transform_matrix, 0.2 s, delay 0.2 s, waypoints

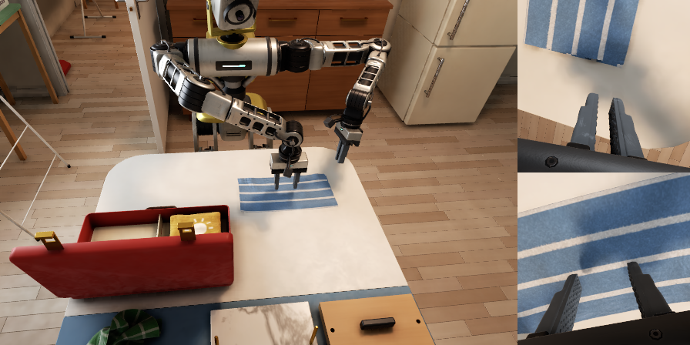R 388 150 37, 0 0 -100, -1 -100 0, 51. L 314 348 76, 21 -14 -97, -98 -2 -21, 14. Base. Camera 1170 -54 841, -72 10 -68, 11 99 3
right matrix: 1.000 -0.006 -0.005 0.388 -0.006 -1.000 -0.001 0.150 -0.005 0.001 -1.000 0.037; gripper: 0.051
left matrix: -0.008 -0.977 0.211 0.314 -0.990 -0.022 -0.139 0.348 0.141 -0.210 -0.968 0.076; gripper: 0.014
base: 0.000 0.000 0.000

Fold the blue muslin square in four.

right matrix: 1.000 -0.001 -0.002 0.388 -0.001 -1.000 -0.004 0.150 -0.002 0.004 -1.000 0.019
left matrix: -0.008 -0.978 0.211 0.314 -0.990 -0.022 -0.139 0.347 0.141 -0.210 -0.968 0.075; gripper: 0.015
